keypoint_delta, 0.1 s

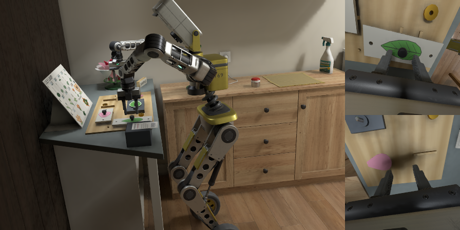R -361 513 2111, 0 100 0, -98 0 -19, 46. L -250 573 1676, 0 100 3, 100 0 5, 46. Base. Camera 645, -2 34 94, 100 7 0

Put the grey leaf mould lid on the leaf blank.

R500500500 L500520502498500498498500498 B500500500
